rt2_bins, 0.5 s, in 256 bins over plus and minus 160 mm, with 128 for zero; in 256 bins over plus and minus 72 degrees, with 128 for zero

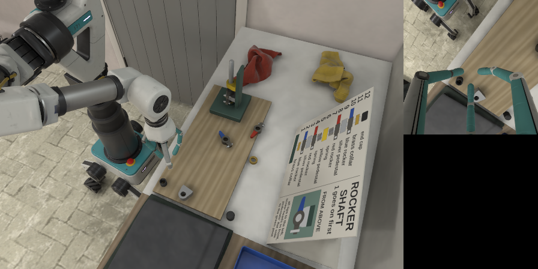R 462 -130 94, 0 1 -100, 96 27 0, 34, tips 0 -24 200, 20 12 200, -20 12 199. Camera 843 -463 937, -33 45 -83, 85 53 -5

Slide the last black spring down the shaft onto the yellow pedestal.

0 131 105 101 128 128 128 205 128 128 128 128 128 128 128 128 128
